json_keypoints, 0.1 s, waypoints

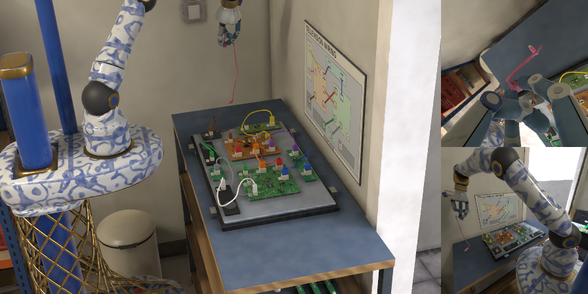R 520 319 314, -9 28 -95, 37 -88 -30, 21, tips 0 28 102, 8 8 147, -15 3 146. Base. Camera 107 -1742 1053, 15 86 -49, 98 -21 -6
{"arm": {"points": [531.0, 285.3, 428.4, 512.2, 337.3, 320.0, 527.1, 301.6, 307.9], "thumb": [0.0, 28.4, 102.3], "index": [7.6, 8.4, 147.0], "middle": [-14.8, 3.0, 146.0]}, "base": [0.0, 0.0, 0.000]}

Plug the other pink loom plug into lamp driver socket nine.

{"arm": {"points": [532.1, 282.5, 427.8, 520.4, 332.2, 318.5, 527.4, 309.0, 310.2], "thumb": [0.0, 28.3, 101.4], "index": [-6.6, 4.9, 139.6], "middle": [-2.1, 2.4, 140.7]}, "base": [0.1, 0.0, 0.000]}
